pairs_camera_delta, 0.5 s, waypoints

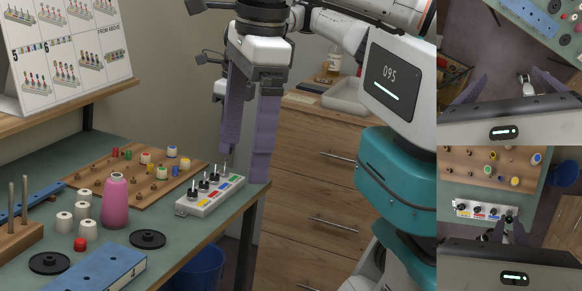R 21 2 1682, -11 93 36, 43 -28 86, 22. L 34 10 976, -11 93 36, -23 -37 90, 128. Camera 696, 11 -93 -36

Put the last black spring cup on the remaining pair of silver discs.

R: position x=-3 y=+24 z=+10 rotation rx=+0.2 ry=+0.4 rz=+0.2 grip=-22 | L: position x=+0 y=+0 z=+0
